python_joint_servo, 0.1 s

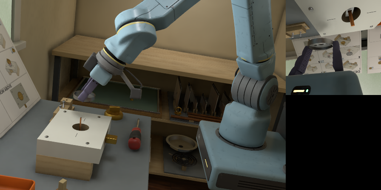R joints -45 26 -14 108 -30 25 43, 541 276 141, 50 4 -86, -8 100 0, 51. Torso joints 488. Camera 413 990 411, -1 -95 -33, -99 -4 16
arm.servo_j([-0.793, 0.446, -0.242, 1.891, -0.518, 0.436, 0.756])
arm.gripper.move(0.051)
torso.move(0.488)

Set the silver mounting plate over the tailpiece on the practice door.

arm.servo_j([-0.915, 0.500, -0.286, 1.796, -0.538, 0.533, 0.847])
arm.gripper.move(0.042)
